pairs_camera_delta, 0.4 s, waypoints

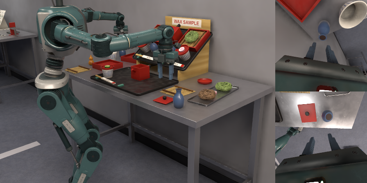R 132 -72 1514, 4 94 34, 83 16 -54, 45. L -127 -421 2606, 6 72 69, -100 2 7, 34. Base. Camera 606, -3 -94 -33

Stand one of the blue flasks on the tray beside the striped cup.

R: position x=+49 y=+19 z=+20 grip=+9 | L: position x=+0 y=+11 z=+5 rotation rx=+0.0 ry=+0.5 rz=+0.2 grip=+20 | base forward=+0 left=+0 turn_left=+0.0
